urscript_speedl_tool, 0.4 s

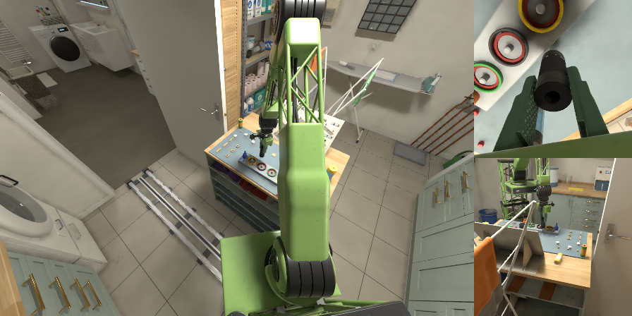R 168 792 731, 0 100 1, -35 0 94, 33. Base. Head -8 50. Camera 1759, 0 77 64, 100 0 0

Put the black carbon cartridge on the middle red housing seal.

speedl(in_tool([0.061, -0.140, -0.001, 0.00, 0.00, 0.00]), a=5)
rq_move(255)
set_base([0.000, 0.000, 0.000])
set_head([0.00, 0.00])
